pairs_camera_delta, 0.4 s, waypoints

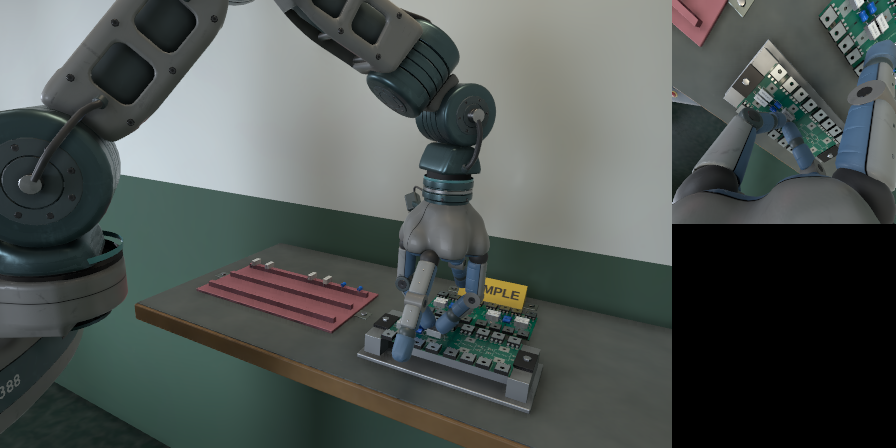R 131 123 611, -2 96 27, 86 16 -48, 0, tips 0 -9 157, 120 0 142, 0 10 158, -117 0 144. Base. Camera 341, 3 -96 -27

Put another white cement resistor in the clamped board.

position x=+0 y=+2 z=+1 rotation rx=-0.1 ry=-0.2 rz=-0.2 grip=+7 thumb thumb_x=+0 thumb_y=-5 thumb_z=+0 index index_x=+4 index_y=+0 index_z=-3 middle middle_x=+0 middle_y=+5 middle_z=-1 ring ring_x=-6 ring_y=+0 ring_z=-5 | base forward=+0 left=+0 turn_left=+0.0
